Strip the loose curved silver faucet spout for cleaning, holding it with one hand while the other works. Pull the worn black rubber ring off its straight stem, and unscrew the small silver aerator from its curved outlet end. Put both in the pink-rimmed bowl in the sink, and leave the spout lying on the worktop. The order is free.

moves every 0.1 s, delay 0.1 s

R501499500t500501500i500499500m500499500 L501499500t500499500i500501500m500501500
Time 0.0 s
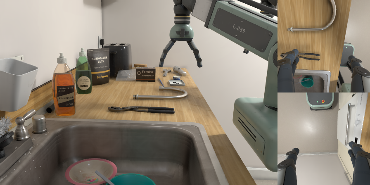C515 R646528564500600500400500507126t500425646i512574647m488574647e652474540 L542536505500600500600500493126t500575645i512426647m488426647e554483485

Rt500512500i500488500m500488500 L500499502500496500500t500488500i500512500m500512500
L498500504500489500500i500512500m500512500
Rt500510499i500490499m500490499 L495502507500481500500t500489500i500511500m500511500
Rt500507499i500490499m500490499 L492503510500473500500t500493499i500511499m500511499
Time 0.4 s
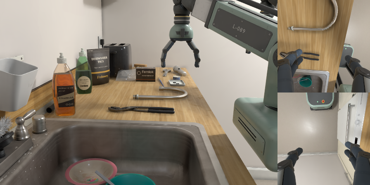C515 R646528564500600500400500507109t500436646i512562647m488562647e652474541 L541536506500600500600500500110t500564646i512437647m488437647e554483486

Rt500506500i500489500m500489500 L491503512500469500500t500494500i500511500m500511500
Rt500506500i500488500m500488500 L490503513500467500500t500494500i500511500m500511500
Rt500506500i500488500m500488500 L491504514500466500500t500494500i500512500m500512500
Rt500507500i500495500m500495500 L491505514500466500500t500493500i500510500m500510500
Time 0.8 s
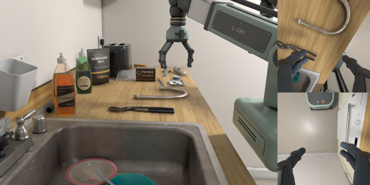C515 R646528564500600500400500507089t500443646i512550647m488550647e652474540 L538537510500600500594500535090t500557646i512450647m488450647e551484490

Rt500508500i500495500m500495500 L490507514500465500500t500492500i500505500m500505500
Rt500509500i500496500m500496500 L490508514500466501500t500491500i500503500m500503500
Rt500502500i500499500m500499500 L489510514500466501500t500497500i500501500m500501500
Rt500508500i500491500m500491500 L490512515500466500500t500493500i500510499m500510499
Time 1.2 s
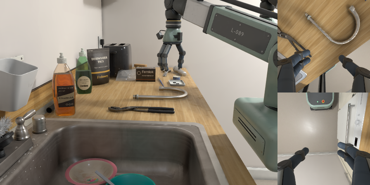C515 R646528564500600500400500507074t500453646i512544647m488544647e652474540 L534540515500600500572500569073t500547646i512457647m488457647e548486494

Rt500502500i500498500m500498500 L489515515500465500500t500497500i500501500m500501500
Rt500503500 L489518516500465500500t500496500
Rt500501500 L489520516500466501500
Ri500502500m500502500 L489521516500466501500
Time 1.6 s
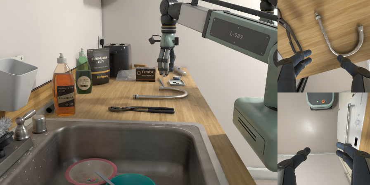C515 R646528564500600500400500507068t500456646i512541647m488541647e652474540 L530546520500600499539500592067t500544646i512459647m488459647e544490499

L490519514501469500500
L492516512501475500500
L494510508501483500500
L497505504500491500500
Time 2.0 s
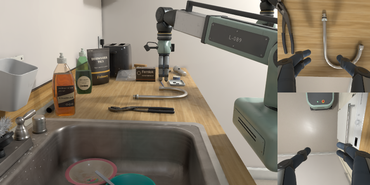C515 R646528564500600500400500507068t500457646i512542647m488542647e652474540 L527552525500600500506500600067t500543646i512458647m488458647e541495504

hold
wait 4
L501498500
R501498499 L501497499
hold
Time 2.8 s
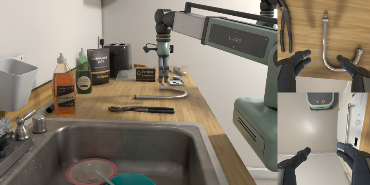C515 R646528564500600500400500507068t500457646i512542647m488542647e652474541 L526553525500600500501500600067t500543646i512458647m488458647e540496505

hold
L501499500
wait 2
L500504500t500493500i500507500m500507500
L499509500t500488500i500512500m500512500
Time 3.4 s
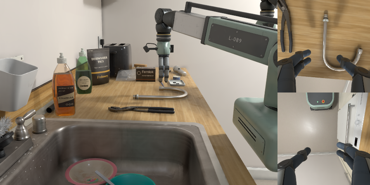C515 R646528564500600500400500507068t500457646i512542647m488542647e652474540 L527553525500600500501500600067t500543646i512458647m488458647e540496505

L498515500t500488500i500512500m500512500
L497519500t500489500i500511500m500511500
L497521501t500490498i500507499m500507499
L497522501500500501500t500496500i500504500m500504500
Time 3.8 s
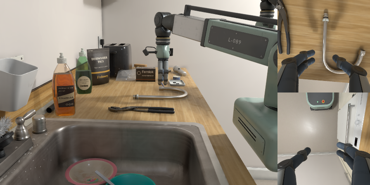C515 R646528564500600500400500507068t500457646i512542647m488542647e652474540 L526557525500600500501500600043t500530646i512470647m488470647e539500505

L497522501t500489497i500508498m500508498
L497522500t500480493i500516496m500516496
L497522500t500502500i500500501m500500501
L497522500t500506503i500497502m500497502
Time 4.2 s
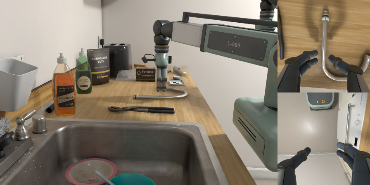C515 R646528564500600500400500507068t500457646i512542647m488542647e652474540 L525565526500600500501500600020t500517643i512480645m488480645e539506505

L498520500t500510504i500494502m500494502
L499518500
L499514500
L500510500
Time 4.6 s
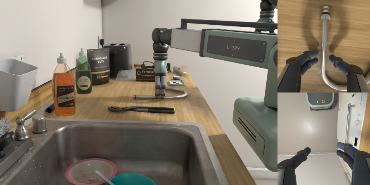C515 R646528564500600500400500507068t500457646i512542647m488542647e652474540 L524572526500600500501500600028t500523645i512478647m488478647e538512505

hold
hold
Lt500496500i500504500m500504500
hold
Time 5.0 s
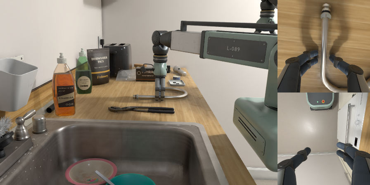C515 R646528563500600500400500507068t500457646i512542647m488542647e652474540 L523574526500600500501500600028t500523645i512478646m488477646e538514505

hold
Lt500495500i500504500m500504500
Li500504500m500504500
Lt500495500i500504500m500504500
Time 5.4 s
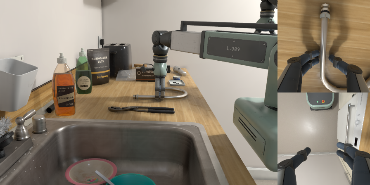C515 R646528563500600500400500507068t500457646i512542647m488542647e652474540 L523574526499600501501499600022t500521646i512482646m488482646e538514505

Lt500495500i500504500m500504500
Lt500494499i500505500m500504500
Li500505500m500504500
Lt500499499i500505500m500505500
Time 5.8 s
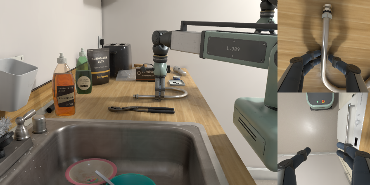C515 R646528563500600500400500507068t500457646i512542647m488542647e652474540 L523574526499600501501499600016t500519646i512486646m488485646e538514505

Lt500501500i500505500
Li500499500m500505500
Li500499500m500505500
Lt500494498i500505498m500504498
Lt500480492i500516494m500514494
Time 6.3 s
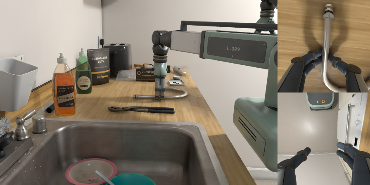C515 R646528563500600500400500507068t500457646i512542647m488542647e652474540 L523574526500600500501500600014t500520646i512488647m488489647e538514505

Lt500469483i500525488m500523488
Lt500466480i500525486m500526486
hold
hold
R487502495499503505500t500512500i500488500m500488500 L501495500i500525487
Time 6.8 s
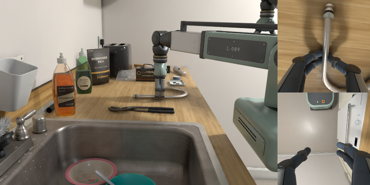C515 R646528563500600500400500507068t500457646i512542647m488542647e652474540 L523574526500600500501500600009t500517644i512491645m488490645e538514505

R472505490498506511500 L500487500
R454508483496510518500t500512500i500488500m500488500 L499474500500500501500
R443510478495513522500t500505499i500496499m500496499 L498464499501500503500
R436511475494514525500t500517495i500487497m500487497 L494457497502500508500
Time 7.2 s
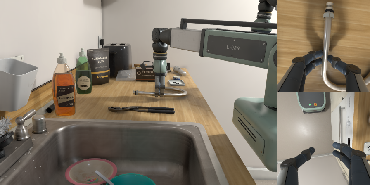C515 R636530560487599498402487514044t500469646i512530647m488530647e651476539 L523570526499600500501500600009t500517644i512491645m488490646e538511505

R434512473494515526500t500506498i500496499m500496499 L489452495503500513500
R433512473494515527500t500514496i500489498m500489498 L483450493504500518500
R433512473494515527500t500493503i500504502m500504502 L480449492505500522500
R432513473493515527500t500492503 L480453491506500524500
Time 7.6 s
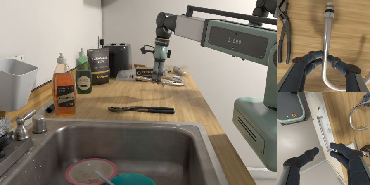C515 R613534551458591496414462532024t500481642i512522645m488522645e646483532 L518554525483599503501497600009t500517644i512491645m488490646e541500503

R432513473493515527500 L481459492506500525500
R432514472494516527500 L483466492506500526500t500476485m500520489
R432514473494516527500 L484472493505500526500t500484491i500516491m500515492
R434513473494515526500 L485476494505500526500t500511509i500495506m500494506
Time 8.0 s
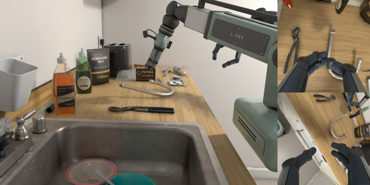C515 R589538542432574499436441549039t500472646i512527647m488527647e640495521 L511541522456589509503491600000t500501637i512502641m488501641e550492496

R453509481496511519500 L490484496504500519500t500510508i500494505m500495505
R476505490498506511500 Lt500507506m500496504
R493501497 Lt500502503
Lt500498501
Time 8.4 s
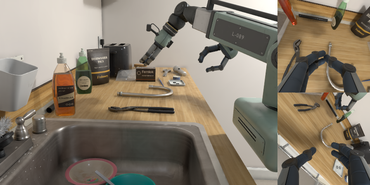C515 R574541536419559505455433559039t500471646i512527647m488527647e634507511 L507536521439578513505488599000t500509645i512496646m488496646e556494492

Lt500497499i500503499m500503499
R501499500 L500500501499500498500t500494497i500505498m500505497
L499502504498502493500t500502499i500497500m500497499
L498505508496503486500t500513501i500485501m500485501
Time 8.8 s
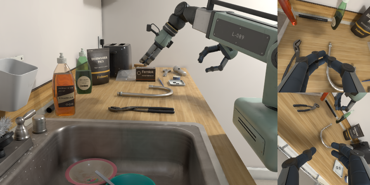C515 R573541536419558505455433559039t500471646i512527647m488527647e634507511 L507536521440579512505488599000t500506644i512497646m488497646e557494492

L496509512494505478500t500519501i500479501m500478501
L495514516493506473500t500516501i500482501
L495520517492507472500i500489500
L495527517492507473500
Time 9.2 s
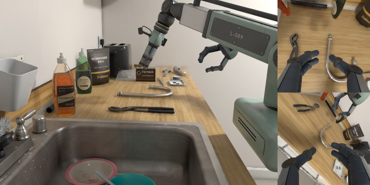C515 R573541536419558505455433559039t500471646i512527647m488527647e634507511 L506540525461592509508493599029t500524646i512478647m488478647e546490498

L496533517493506474500
L496535516494505477500
L497532513495504481500
L498525509496503486500
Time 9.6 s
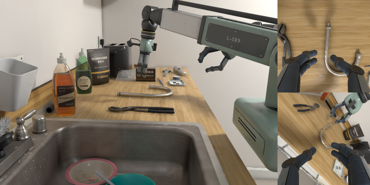C515 R573541536419558505455433559039t500471646i512527647m488527647e634507511 L505551531490599503514498599033t500526646i512475647m488475647e528494508

L499514505498502492500
L500505502499501496500
hold
L501499500
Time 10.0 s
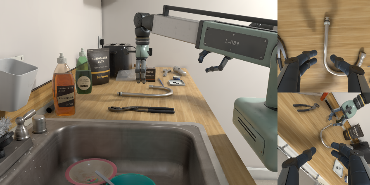C515 R573541536419558505455433559039t500471646i512527647m488527647e634507511 L505557532500600500516500599033t500526646i512475647m488475647e521499513

hold
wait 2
L501505501
L501513502
L501522503
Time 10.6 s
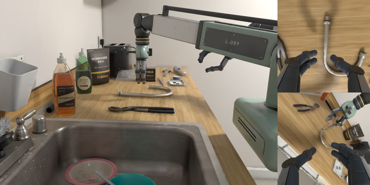C515 R573541536419558505455433559039t500471646i512527647m488527647e634507511 L505558532500600500516500599033t500526646i512475647m488475647e521499513

L501527504
L501530504
L501530504t500499500i500501500m500501500
L501526503t500494498i500505499m500505499
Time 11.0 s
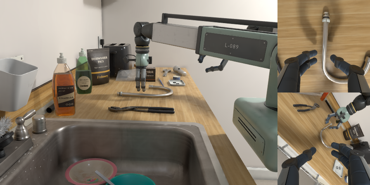C515 R573541536419558505455433559039t500471646i512527647m488527647e634507511 L505567534500600500516500599033t500526646i512475647m488475647e520506514

L501521502t500499500i500501500m500501500
L501514500t500492498i500506499m500506499
L501510500t500501501i500500501m500500501
hold
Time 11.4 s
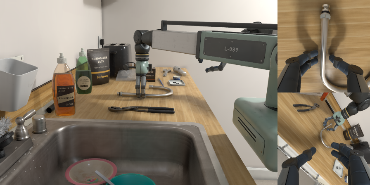C515 R573541536419558505455433559039t500471646i512527647m488527647e634507511 L505574534500600500516500599024t500521644i512479646m488479646e520513515

Lt500497501i500504501m500504501
hold
L501504500500500500500i500505500m500505500
L501504501t500495500i500506500m500506500
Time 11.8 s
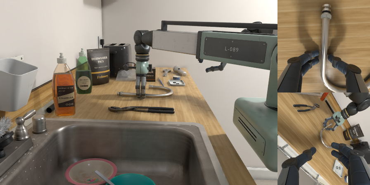C515 R574541536419558505455432559039t500471646i512527647m488527647e634507511 L505574534500600500516500599020t500518645i512481647m488481647e520514515

Lt500495500
Lt500495500i500505500m500505500
Lt500495500i500501500m500505500
Lt500494497i500505498m500505498
Lt500481490i500516493m500515493
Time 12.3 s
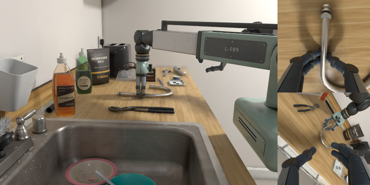C515 R574541536419558505455432559039t500471646i512527647m488527647e634507511 L505574534500600500516500599013t500515646i512484647m488485647e521513515

Lt500470482i500525488m500525488
Lt500467479i500527487m500527487
Lm500526487
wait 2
L501495500
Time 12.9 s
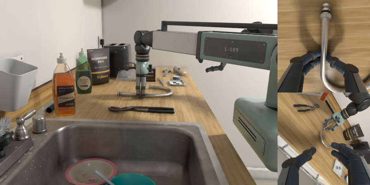C515 R574541536419558505455432559039t500471646i512527647m488527647e634507511 L505574534500600500516500599009t500513644i512486646m488486646e521514515

L501487500
L501475500500500501500
L500464498501500503500
L500456494503499508500
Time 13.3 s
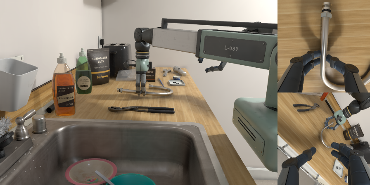C515 R573541536419558505455433559039t500471646i512527647m488527647e634507511 L505570534499600500516500599009t500513644i512487646m488486646e521511515

L499451490504498513500
L498448486506497519500
L498448483507497522500
L498453483507497525500
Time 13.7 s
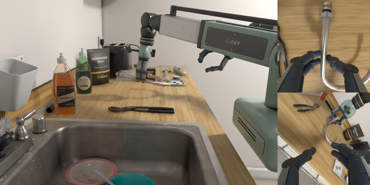C515 R573541536419558505455433559039t500471646i512527647m488527647e634507511 L504554531483598504514498599009t500513644i512487646m488486646e528499510

R499499499500501501500 L498459484507497525500
R488502495499503505500 L499465486508497526500
R473505489497506510500 L498470487508497526500
R456509482496509516500 L499476488508497526500
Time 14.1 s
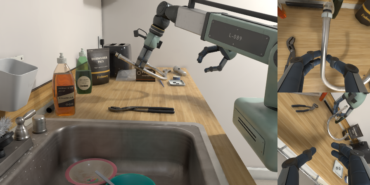C515 R571541535417556506458432560039t500471646i512527647m488527647e634508510 L502541526455588511512494599009t500513644i512487646m488486646e542492500

R444512478495512521500 L499479489508497525500
R438513476495513522500 L500482489508497525500
R438512478495513521500 L500484489508497526500
R441510482496511517500 L500485490508496526500
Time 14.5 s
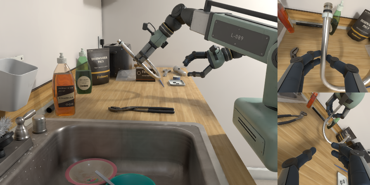C515 R552545529408537515483429568039t500471646i512527647m488527647e624520500 L501534522430570516511488599009t500513644i512487646m488486646e554495492

R445507488497508513500 L499486491507497525500
R449505493498505508500 L500487492506497521500
R453503497 L500490494505498517500
R461501499 L501493497504499511500
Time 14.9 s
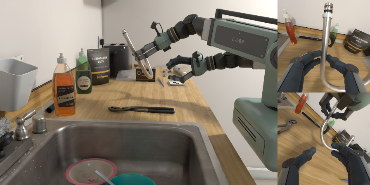C515 R533547525406524522499430571039t500471646i512527647m488527647e610529493 L500529519413547517511484598009t500513644i512487646m488486646e563503487

R471500501
R483499501
hold
hold
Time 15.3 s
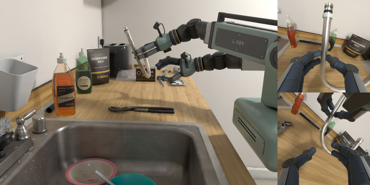C515 R524548525406524523500430571039t500471646i512527647m488527647e599530493 L500528519410540518512483598009t500513644i512487646m488486646e566506485

hold
hold
R495499499499499501500t500504499i500497499m500497499
R488499498499499502500t500515496i500488497m500488497
R480499496498499503500t500504499i500496499m500496499
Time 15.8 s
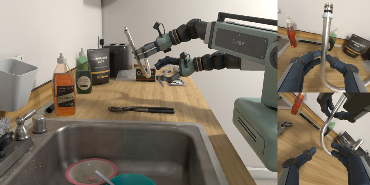C515 R522548525405523522500430572036t500473645i512526646m488526646e598530494 L500528519410540518512483598009t500513644i512487646m488486646e566506485

R475499496497499504500t500516495i500487497m500487497
R474500497497499504500t500497501i500502501m500502501
R476501499498499503500t500507498i500495499m500495499
R482501500t500492503i500505502m500505502
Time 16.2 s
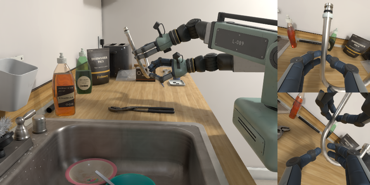C515 R514548523404520520501432574018t500483643i512518645m488518645e592532494 L500528519410540518512483598009t500513644i512487646m488486646e566506485

R488501501
R493500501
R496500501
hold
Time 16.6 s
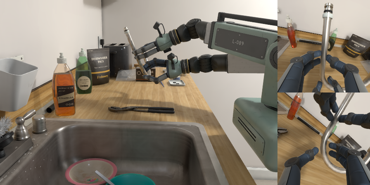C515 R509548524404519520502433574026t500478645i512521646m488521646e587533495 L500528519410540518512483598009t500513644i512487646m488486646e566506485

Rt500504500i500495500m500495500
hold
Rt500504500
Rt500504500i500495500m500495500
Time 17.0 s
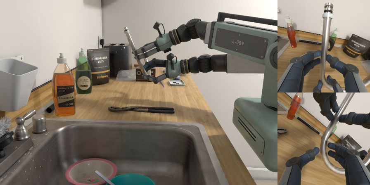C515 R509549524404519520502433574020t500481645i512518646m488518646e586533495 L500528519410540518512483598009t500513644i512487646m488486646e566506485

Rt500504500i500495500m500495500
Rt500504500i500495500m500495500
Rt500499500i500499500m500495500
Rt500512495i500491496m500491496
Rt500525487i500481491m500482491
